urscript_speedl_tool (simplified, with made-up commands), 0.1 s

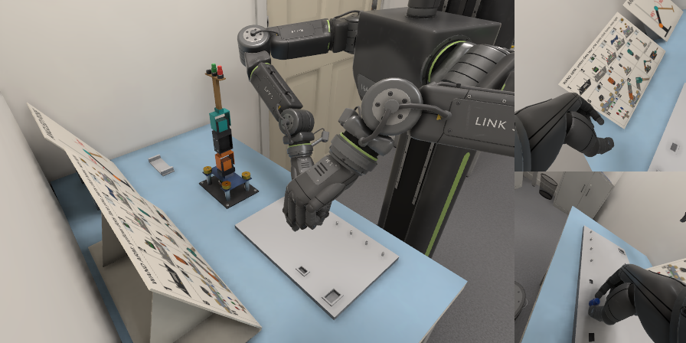R 113 537 631, 0 100 0, 15 0 -99, 6, tips 13 26 105, 13 52 106, 5 36 62, -8 33 55, -18 33 50. L 63 343 351, 0 100 0, 96 0 29, 14, tips 13 -21 105, 13 -58 105, 6 -36 62, -8 -34 56, -18 -33 50. Base. Camera 557, -2 57 82, 100 4 0

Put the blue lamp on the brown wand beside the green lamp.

right: speedl(in_tool([0.000, 0.000, 0.000, 0.00, 0.00, 0.00]), a=5)
right: rq_move(255)
right: set_thumb([0.002, 0.016, 0.000])
right: set_index([0.005, -0.022, 0.001])
right: set_middle([0.000, 0.000, 0.000])
right: set_ring([0.000, 0.000, 0.000])
right: set_little([0.000, 0.000, 0.000])
left: speedl(in_tool([0.000, 0.000, 0.000, 0.00, 0.00, 0.00]), a=5)
left: rq_move(212)
left: set_thumb([0.000, 0.000, 0.000])
left: set_index([0.000, 0.000, 0.000])
left: set_middle([0.000, 0.000, 0.000])
left: set_ring([0.000, 0.000, 0.000])
left: set_little([0.000, 0.000, 0.000])
set_base([0.000, 0.000, 0.00])
